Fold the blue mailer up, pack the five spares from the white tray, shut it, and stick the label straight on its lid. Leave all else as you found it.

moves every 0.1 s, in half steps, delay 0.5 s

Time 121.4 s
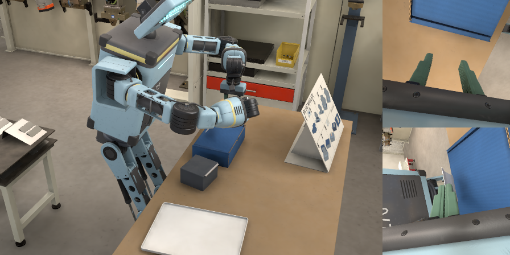C531 R534739684458558570562574475000e494694601 L548751723500600500407500537047e545702800

R522540491
R519538494
R513534495
R509528496
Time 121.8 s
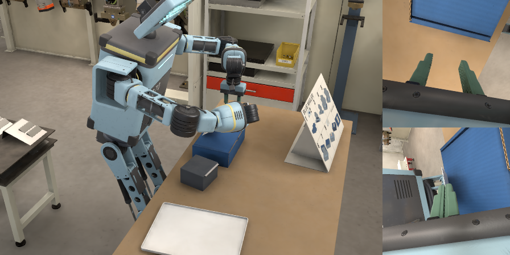C531 R535745683458558570562574476000e494698602 L547751723500600500407500537047e546702800

R507522497
R506512498
R504504499500500500514
R502500499
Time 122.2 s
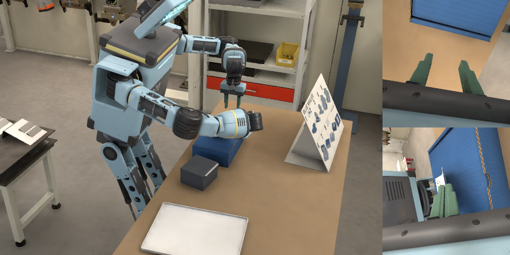C531 R540753682458558570562575476000e496703606 L548751723500600500407500537047e546702800

hold
hold
R502498499
R513492495
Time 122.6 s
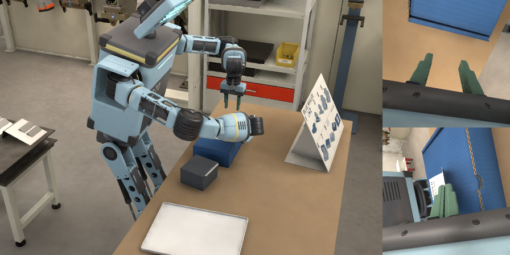C531 R541757681458558570562575476001e497705608 L548751723500600500407500537047e546702800

R528482489499500498516 L498502494
R545468484493498492500 L491508467
R558458479484494483500e528450532 L485514435
R577460471466488464500e531424539 L477518406
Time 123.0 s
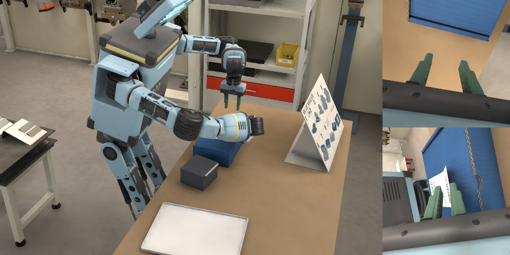C531 R541757681458558570562575476014e497705609 L548751723500600500407500537047e546702800

R590470466450484447500 L472522388500498500500
R583476471450484447500 L467526382
R564484476461486457500 L468528388
R535492486477492475500 L470528404
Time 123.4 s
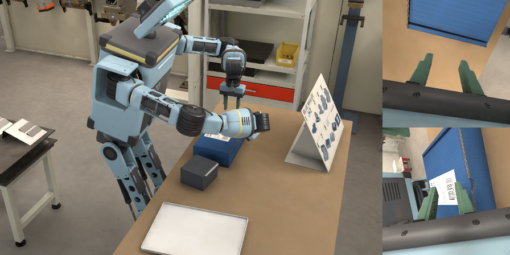C531 R548752678460562567565571474030e499703611 L546752718500600500407500537047e546703797

L477528427
R502502499 L488530460
L497528488
L501516502
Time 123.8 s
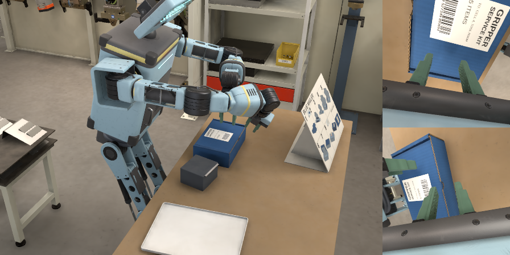C531 R565745672480590539587535465030e505687619 L540757695500600501407499537047e549707774

L501510504
L497496503
L491484506
L482486509
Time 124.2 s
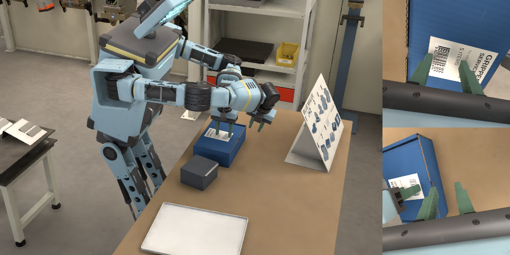C531 R568745670486593533590526465030e506683621 L536763682500600501407500537047e546711758

L477498512e501496508
L481516507
R500500500 L494522502
L500518500
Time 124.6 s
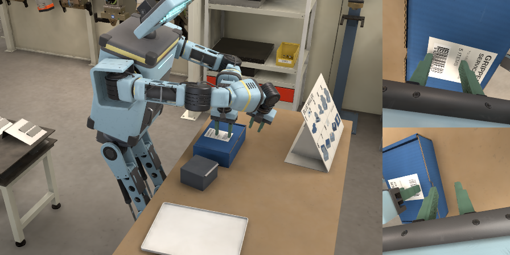C531 R568745670486593533590526465030e506684621 L535763682500600500407499537047e546711758

L500512500
L496498501
L493484503
L483486507
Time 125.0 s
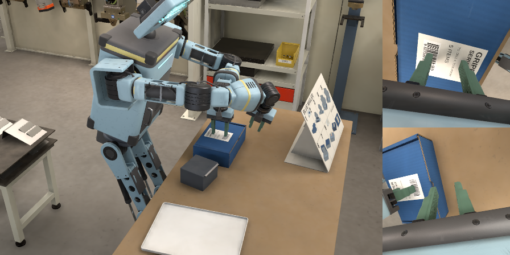C531 R568744670486593533590526465030e506683621 L531763684500600500407500537047e547711759

L474500510
L481516507
L494522502
L500516500
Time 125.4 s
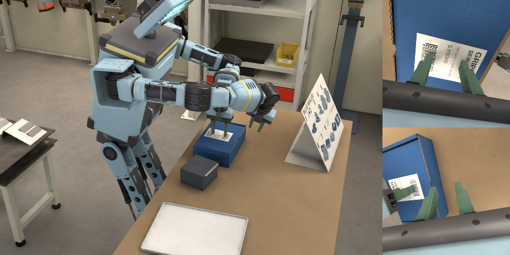C531 R568745670486593533590526465030e506683621 L531763684499600500407499537047e546712759

hold
hold
hold
hold
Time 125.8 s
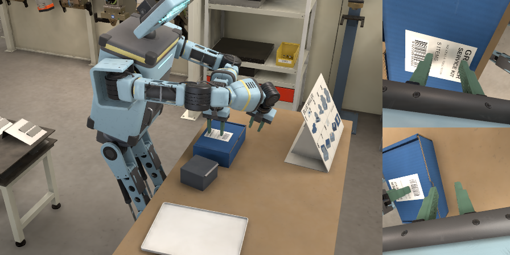C531 R568744671486593533590526465030e506683621 L527763686500600500407500537047e546712760

L506478509499498498513
L512442523
L527424552
L541432580
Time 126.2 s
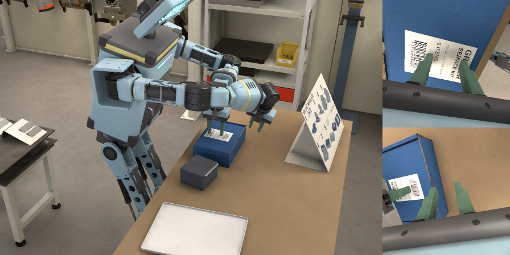C531 R568745671486593533590526465030e506683621 L527763686499600500407499537047e546712760

L554448603e509462608
L561460609
L556468601
L543476580
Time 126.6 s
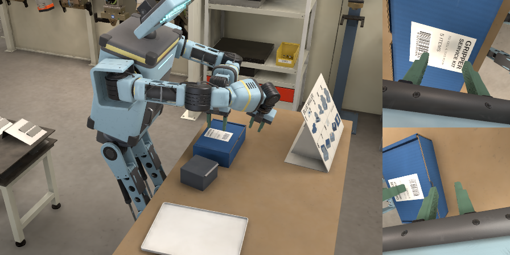C531 R568744670486593533590526465030e506683621 L529755689500600500407500536060e547710762

L522488545
hold
hold
hold
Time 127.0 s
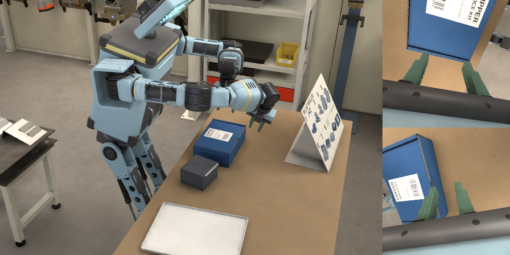C531 R568745671486593533590526465030e506683621 L541745711500600500407500536060e549702783

hold
hold
hold
L500500500
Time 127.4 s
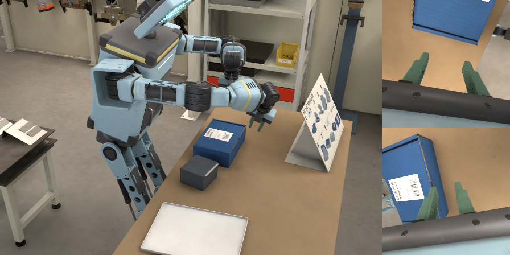C531 R568744670486593533590526465030e506683621 L545742719500600500407500536060e547700795

hold
hold
hold
hold
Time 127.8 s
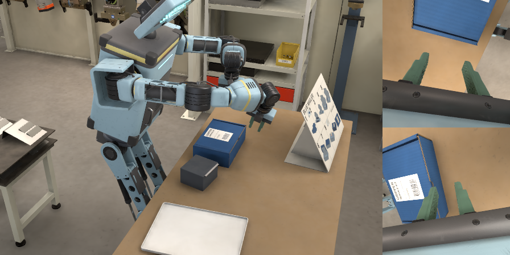C531 R568744671486593533590526465030e506683621 L545742719500600500407500536060e548700794

hold
hold
hold
hold
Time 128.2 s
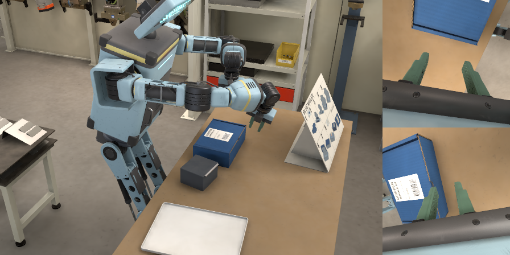C531 R568744670486593533590526465030e506683621 L545742719500600500407500536060e548700794

done
